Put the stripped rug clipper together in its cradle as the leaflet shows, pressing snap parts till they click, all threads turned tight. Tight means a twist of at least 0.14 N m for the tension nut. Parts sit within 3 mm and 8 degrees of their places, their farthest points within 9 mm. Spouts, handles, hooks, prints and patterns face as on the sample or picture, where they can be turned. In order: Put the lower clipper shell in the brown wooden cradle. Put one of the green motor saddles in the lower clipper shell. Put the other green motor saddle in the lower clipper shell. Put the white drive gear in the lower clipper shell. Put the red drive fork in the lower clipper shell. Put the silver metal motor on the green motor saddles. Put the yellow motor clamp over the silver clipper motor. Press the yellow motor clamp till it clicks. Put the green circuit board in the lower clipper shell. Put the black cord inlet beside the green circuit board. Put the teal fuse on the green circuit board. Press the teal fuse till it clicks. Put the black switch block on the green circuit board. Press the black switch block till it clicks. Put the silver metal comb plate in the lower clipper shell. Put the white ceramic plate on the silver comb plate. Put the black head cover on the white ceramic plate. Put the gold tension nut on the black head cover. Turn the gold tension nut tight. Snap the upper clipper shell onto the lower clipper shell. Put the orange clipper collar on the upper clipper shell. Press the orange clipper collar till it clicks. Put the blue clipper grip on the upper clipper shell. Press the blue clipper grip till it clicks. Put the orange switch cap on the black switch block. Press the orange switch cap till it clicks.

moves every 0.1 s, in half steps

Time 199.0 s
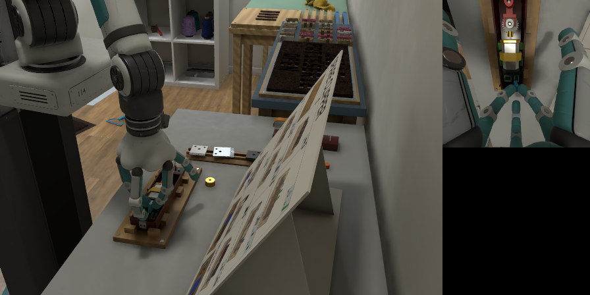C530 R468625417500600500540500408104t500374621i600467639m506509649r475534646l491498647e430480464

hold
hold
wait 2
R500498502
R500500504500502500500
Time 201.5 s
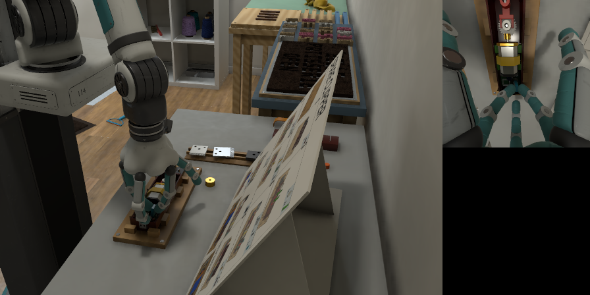C530 R469628417500600500539500408104t500374621i600467639m506509649r475534646l491498647e432482462

R494504502
hold
hold
R498498500
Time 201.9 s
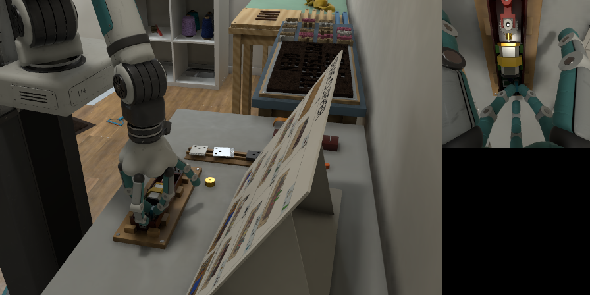C530 R469628418500600500539500408104t500374621i600467639m506509649r475534646l492498647e432482462

hold
Rm502503501l497499500
hold
hold
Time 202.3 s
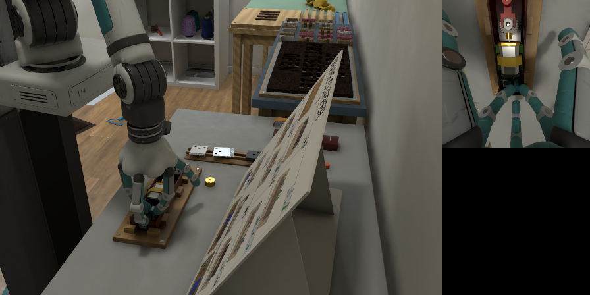C530 R469628417500600500539500408105t500374621i600467639m507511649r475534646l490497647e432482462

Rm502503501l497499500
Rl497499500
Rm502502500l497499500
Rm502502500l497499500
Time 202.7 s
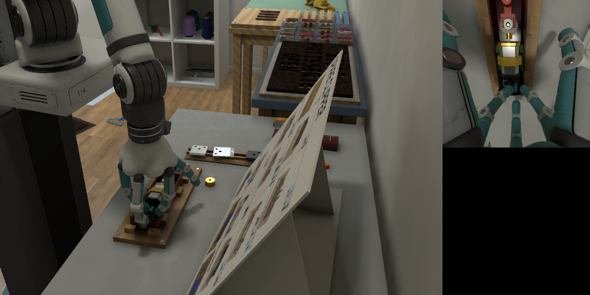C530 R469628417500600500539500408107t500374621i600467639m509513650r475534646l487496647e432482462

Rm502502500l497499500
Rm502502500l497499500
Rm502503500l497498500
Rl498499500
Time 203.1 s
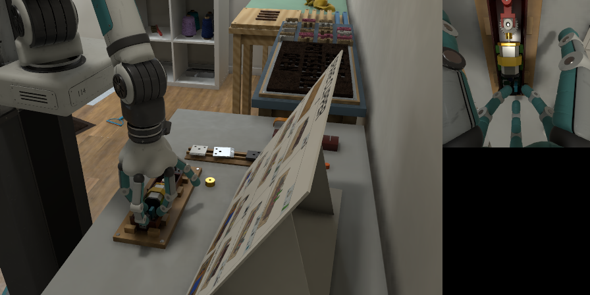C530 R469628417500600500539500408109t500374621i600467639m511515650r475534646l484495647e432482462

Rm502503500
hold
R498496500t500502502m500500497
R498484500
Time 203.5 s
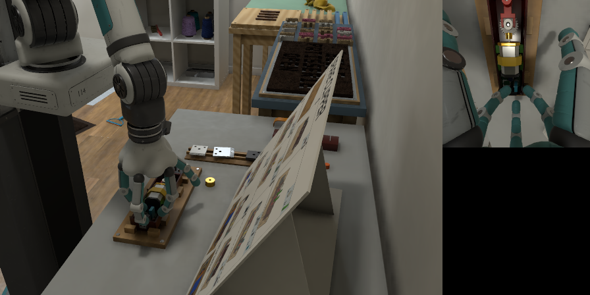C530 R469628417500600500539500408110t500374622i600467639m513517649r475534646l483495647e432482462

R498472502
R498468502
R498472502
R500484500
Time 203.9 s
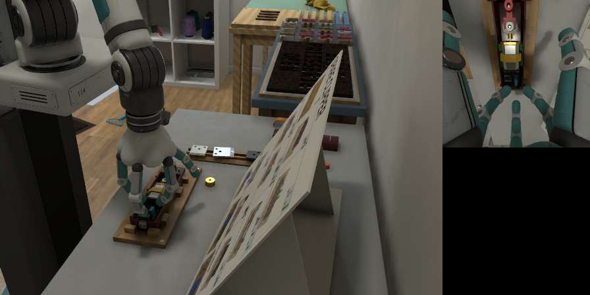C530 R468623418500600500539500408108t500377624i600467639m512517647r475534646l483495647e429479466

hold
R498498500
hold
hold
hold
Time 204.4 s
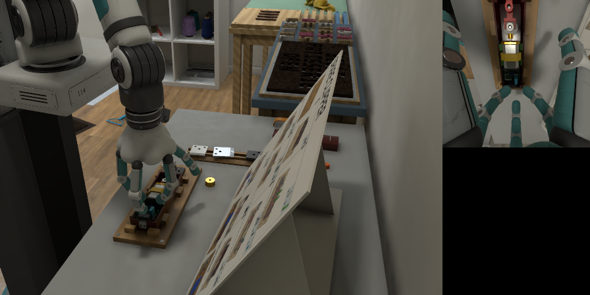C530 R468622418500600500539500408108t500377624i600467639m512517647r475534646l483495647e429479466

Rt500531522i487504507m505507499r505493502l491497499
Rt500533522i484505508
Rt500537520i480507509m506508499r505493502l491497499
Rt500541512i479507507m507510501r506493502l490496500
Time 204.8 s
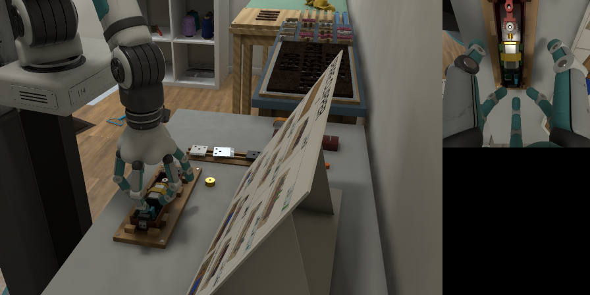C530 R468622418500600500539500408084t500414648i583473647m517524645r480528649l474492646e429479466

Rt500539507i479507506m508511501r506493501l488496500
Rt500536503i478507504m509512501r506493501l487496501
Rt500531500i479507502r506492500l486496501
Rt500527498i481506501m504506500r506490499
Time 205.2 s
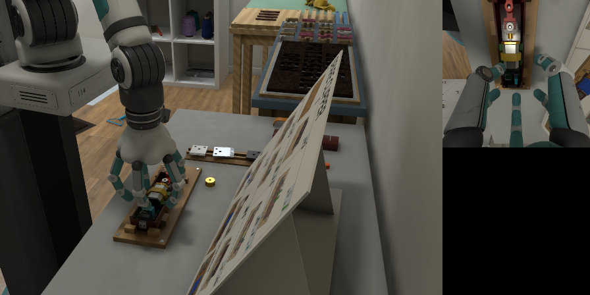C530 R468622418500600500539500408056t500460653i557482652m526536647r486519650l459487647e429479466

Rt500526496i483505501r507489497
Rt500526494i485505501m501501500r508488496
Rt500523493i486505500r508489495
Ri485505499
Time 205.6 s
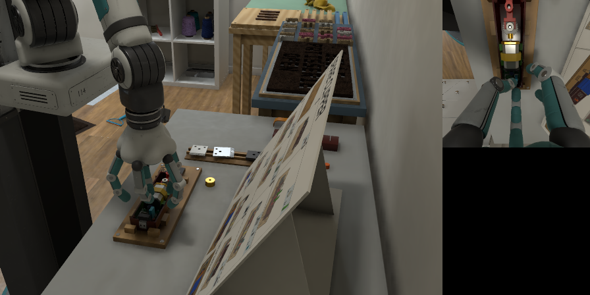C530 R468622418500600500539500408026t500491646i539487653m528538647r495506646l456486647e429479466

Ri501500498
Ri483505497
hold
Ri487504499
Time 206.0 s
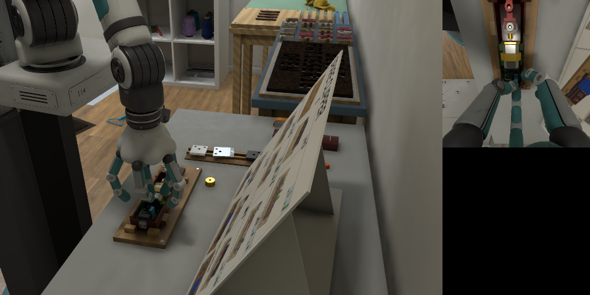C530 R468622418500600500539500408024t500493646i524492651m528538647r496506645l455486647e429479466

Ri486505497
Ri486505495
Ri485505494
Ri489504495
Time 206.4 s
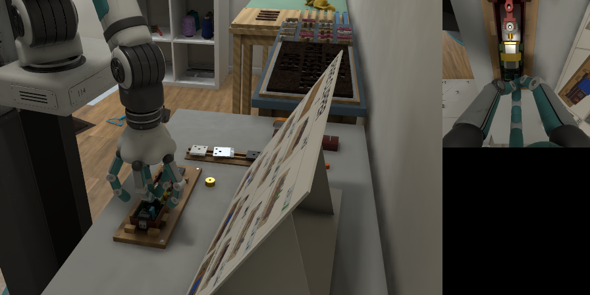C530 R468622418500600500539500408024t500494646i512497647m528538647r496506645l455486647e429479466

hold
hold
R496514496500502500500
R495528492500504500500
R496530494
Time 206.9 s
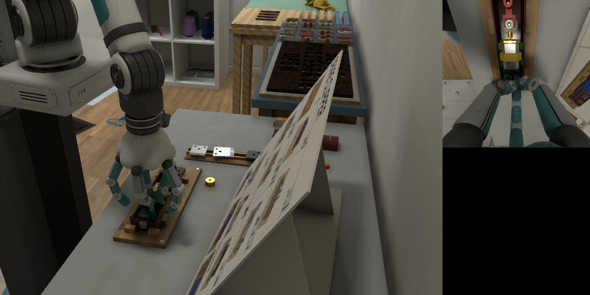C530 R468625417500600500538500407024t500494645i511497647m528538647r496506646l455486647e430480464

R498524498
R498518502
R498522502t500502499r502497498
R498528502t500503499r503494497
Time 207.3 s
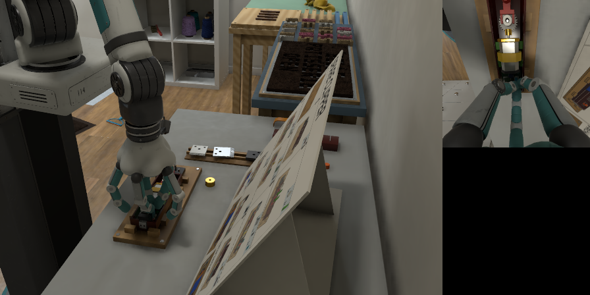C530 R468627416500600500537500407023t500495644i511498647m528538647r497506645l455486647e432482462

R498530502t500503499r503493497
Rt500503499i493500497r501495499
R496530504t500502500r500494499
Rt500501501r500492498
